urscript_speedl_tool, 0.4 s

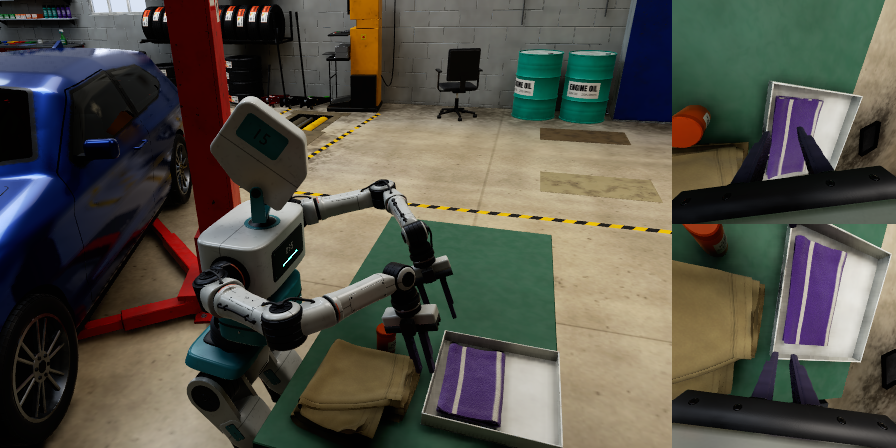R 198 870 1010, 27 96 -9, 90 -28 -32, 21. L 284 875 1227, 32 92 -25, 94 -33 -1, 48. Base. Camera 1022, -1 42 91, 100 3 0

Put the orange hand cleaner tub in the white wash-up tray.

speedl(in_tool([-0.065, -0.084, -0.068, -0.01, 0.00, 0.01]), a=5) # right
rq_move(212) # right
speedl(in_tool([0.016, -0.080, -0.052, -0.19, -0.30, -0.66]), a=5) # left
rq_move(131) # left
set_base([0.000, 0.000, 0.000])
